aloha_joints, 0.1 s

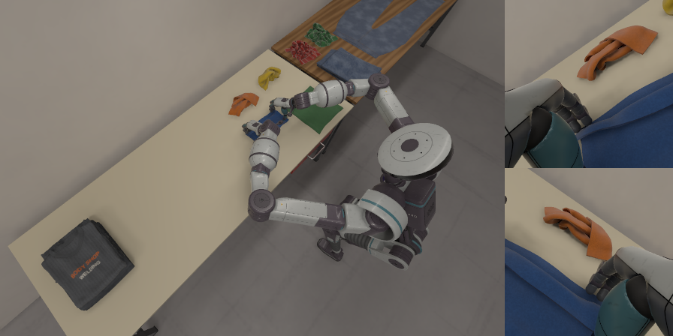R joints 120 42 -88 101 48 -70 68, 859 -121 828, 6 1 -100, 100 -1 6, 78, tips 21 6 153, 30 105 155, 6 105 154. L joints 128 40 -99 100 52 -64 71, 865 105 828, 6 0 -100, -100 1 -6, 81, tips 21 -5 153, 30 -106 155, 6 -106 155. Torso joints 291. Base. Camera 314 772 2178, 27 -33 -90, -74 -67 2
[2.226, 0.690, -1.731, 1.741, 0.905, -1.123, 1.242, 0.68, 0.021, -0.005, 0.153, 0.030, -0.106, 0.155, 0.006, -0.106, 0.155, 2.086, 0.731, -1.544, 1.768, 0.843, -1.216, 1.181, 0.66, 0.021, 0.006, 0.153, 0.030, 0.105, 0.155, 0.006, 0.105, 0.154, 0.291, 0.000, 0.000, 0.000]

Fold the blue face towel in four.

[2.224, 0.687, -1.730, 1.733, 0.906, -1.119, 1.237, 0.71, 0.021, -0.004, 0.152, 0.030, -0.109, 0.155, 0.006, -0.109, 0.155, 2.088, 0.724, -1.545, 1.757, 0.849, -1.220, 1.172, 0.69, 0.021, 0.004, 0.153, 0.030, 0.108, 0.155, 0.006, 0.109, 0.154, 0.291, 0.000, 0.000, 0.000]
